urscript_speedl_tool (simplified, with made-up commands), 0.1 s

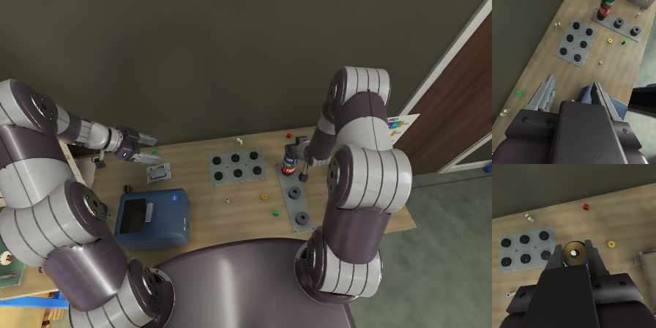R 181 728 530, -11 75 65, 99 1 16, 42. L -295 628 447, 59 76 27, 41 1 -91, 69. Base. Camera 906, 0 85 53, 100 0 0

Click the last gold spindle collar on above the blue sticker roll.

right: speedl(in_tool([-0.024, -0.009, 0.026, 0.00, 0.00, 0.00]), a=5)
right: rq_move(174)
left: speedl(in_tool([-0.002, 0.003, -0.004, 0.00, 0.00, 0.00]), a=5)
left: rq_move(68)
set_base([0.000, 0.000, 0.00])
